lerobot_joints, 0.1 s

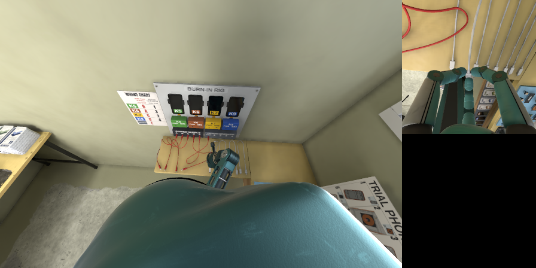R joints 60 0 106 36 -102 88, 283 -252 71, 0 -16 -99, -78 -61 10, 13, tips 0 -15 151, 12 7 152, -13 8 151. Torso joints 774. Base. Head -30 57. Camera 90 -35 855, 47 -27 -84, -49 -87 0
{"j1.pos": 60.1, "j2.pos": 0.1, "j3.pos": 106.0, "j4.pos": 35.7, "j5.pos": -102.0, "j6.pos": 87.9, "grip.pos": 8, "thumb_x.pos": 0.0, "thumb_y.pos": -14.8, "thumb_z.pos": 151.2, "index_x.pos": 11.7, "index_y.pos": 6.7, "index_z.pos": 151.6, "middle_x.pos": -13.4, "middle_y.pos": 7.7, "middle_z.pos": 150.8, "t1.pos": 773.6, "forward.pos": 0.0, "left.pos": 0.0, "turn_left.pos": 0.0, "pan.pos": -29.6, "tilt.pos": 57.3}

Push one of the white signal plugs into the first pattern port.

{"j1.pos": 55.4, "j2.pos": -1.4, "j3.pos": 113.2, "j4.pos": 29.6, "j5.pos": -106.4, "j6.pos": 76.0, "grip.pos": 0, "thumb_x.pos": 0.0, "thumb_y.pos": -5.8, "thumb_z.pos": 146.6, "index_x.pos": -1.0, "index_y.pos": -1.1, "index_z.pos": 143.9, "middle_x.pos": -5.3, "middle_y.pos": 2.7, "middle_z.pos": 145.9, "t1.pos": 773.6, "forward.pos": 0.1, "left.pos": 0.0, "turn_left.pos": 0.0, "pan.pos": -29.5, "tilt.pos": 57.3}
